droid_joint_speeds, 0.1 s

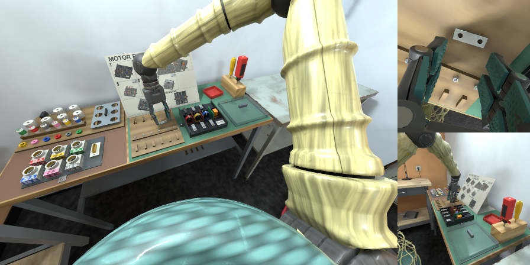R joints 129 13 52 101 -42 -71 43, 640 50 54, -22 -7 -97, 30 -95 0, 50. Torso joints 435. Camera 127 -18 482, 66 -15 -74, -22 -98 0

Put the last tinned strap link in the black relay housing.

[-0.03, -0.01, -0.02, 0.01, -0.02, 0.04, 0.00, 0.56, -0.002]
